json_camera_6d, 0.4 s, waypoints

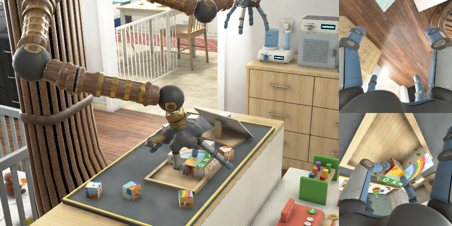R 69 160 1573, 23 72 65, 43 -68 59, 47, tips 0 -33 179, 145 0 159, 0 34 179, -144 0 159. L 403 -453 2464, 4 93 37, -39 36 -85, 195, tips 0 110 179, 110 0 179, 0 -110 179, -110 0 179. Base. Camera 801, -4 -93 -37
{"right": {"position": [0.069, 0.160, 1.573], "rotation": [-0.870, -0.145, 0.471, 0.435, -0.677, 0.594], "gripper": 0.047, "thumb": [0.000, -0.033, 0.179], "index": [0.145, 0.000, 0.159], "middle": [0.000, 0.034, 0.179], "ring": [-0.144, 0.000, 0.159]}, "left": {"position": [0.403, -0.453, 2.464], "rotation": [0.920, 0.115, -0.375, -0.391, 0.357, -0.848], "gripper": 0.195, "thumb": [0.000, 0.110, 0.179], "index": [0.110, 0.000, 0.179], "middle": [0.000, -0.110, 0.179], "ring": [-0.110, 0.000, 0.179]}, "base": [0.000, 0.000, 0.000]}

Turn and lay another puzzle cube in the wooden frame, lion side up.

{"right": {"position": [0.070, 0.160, 1.572], "rotation": [-0.870, -0.145, 0.472, 0.435, -0.678, 0.593], "gripper": 0.047, "thumb": [0.000, -0.033, 0.179], "index": [0.145, 0.000, 0.159], "middle": [0.000, 0.034, 0.180], "ring": [-0.146, 0.000, 0.158]}, "left": {"position": [0.403, -0.453, 2.464], "rotation": [0.920, 0.116, -0.375, -0.391, 0.357, -0.849], "gripper": 0.195, "thumb": [0.000, 0.110, 0.179], "index": [0.110, 0.000, 0.179], "middle": [0.000, -0.110, 0.179], "ring": [-0.110, 0.000, 0.179]}, "base": [0.000, 0.000, 0.000]}
